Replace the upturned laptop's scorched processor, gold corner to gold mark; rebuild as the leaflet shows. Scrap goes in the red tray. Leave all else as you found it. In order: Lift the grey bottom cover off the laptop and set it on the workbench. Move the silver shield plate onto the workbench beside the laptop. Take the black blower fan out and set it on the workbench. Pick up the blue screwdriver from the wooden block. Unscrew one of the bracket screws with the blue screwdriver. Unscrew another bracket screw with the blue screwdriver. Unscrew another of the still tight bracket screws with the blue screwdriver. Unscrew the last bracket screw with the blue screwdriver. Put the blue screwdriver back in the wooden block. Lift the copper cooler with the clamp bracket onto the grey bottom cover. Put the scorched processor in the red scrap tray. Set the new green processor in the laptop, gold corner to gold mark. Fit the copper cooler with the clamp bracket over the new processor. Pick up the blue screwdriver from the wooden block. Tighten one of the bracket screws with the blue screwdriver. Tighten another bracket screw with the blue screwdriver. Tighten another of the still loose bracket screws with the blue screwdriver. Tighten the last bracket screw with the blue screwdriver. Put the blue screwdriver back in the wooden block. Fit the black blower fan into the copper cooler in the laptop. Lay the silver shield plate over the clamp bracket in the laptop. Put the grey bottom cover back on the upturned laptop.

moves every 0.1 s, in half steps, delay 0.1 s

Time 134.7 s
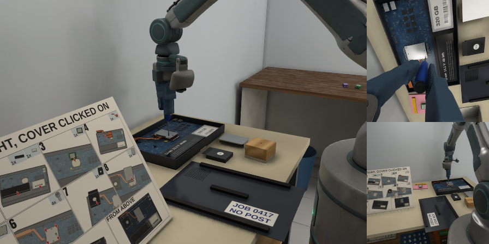C519 R486581510500600500542500409020e554468464

R491498503500628500500
R491498505500628500500
R493498507500626500500
R496498508500626500500
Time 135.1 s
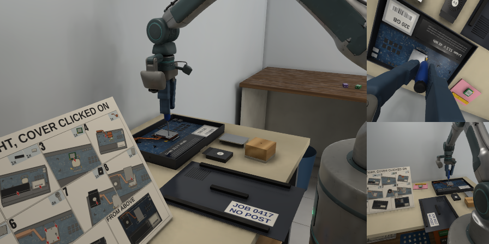C519 R484581511500600500456500410020e553470464

R498498508500626500500
R501496510501628501500
R503496509502628501500
R507496511500626500500
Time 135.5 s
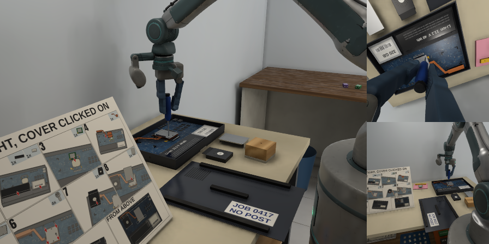C519 R484581513499600500403499477020e553471465

R507496509500626498500
R509498507500626498500
R512500505502628499500
R513500502502618499500
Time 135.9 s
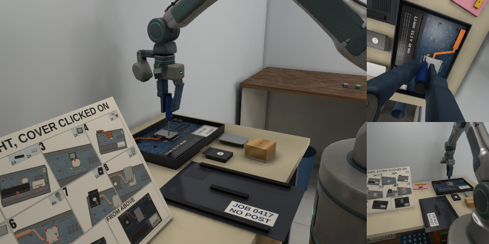C519 R485581515500600500420500560020e553471466

R508502500500576500500
R501506498500522500500
R496508498500454500500
R493504496500404500500
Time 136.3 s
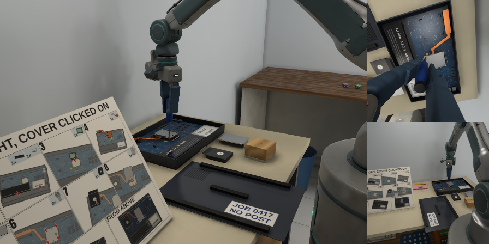C519 R486582516500600500450500587020e553471467

R493504493500378500500
R493504490500374503500
R495504489499372503500
R496504489499372503500
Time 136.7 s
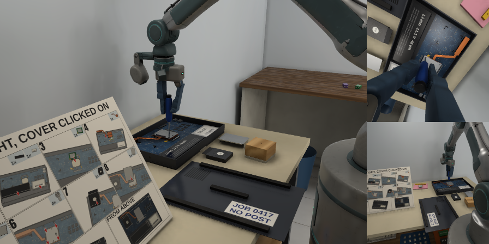C519 R484582515500600500403500523020e552472466

R499504488500372500500
R501504486500372500500
R504504487499370502500
R507504488499370502500
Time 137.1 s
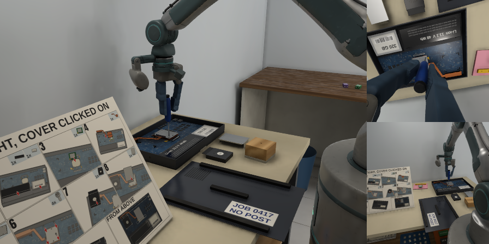C519 R484582512500600501420501440020e552471465

R508504488499372501500
R509504492500372500500
R510504494500372500500
R512504496500372500500
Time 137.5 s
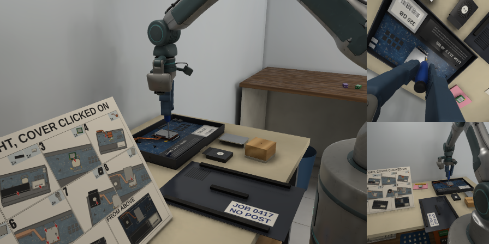C519 R485582511500600500495500400020e553470464

R512504499500372500500
R513504499500372500500
R512504502500372500500
R512504505500370500500
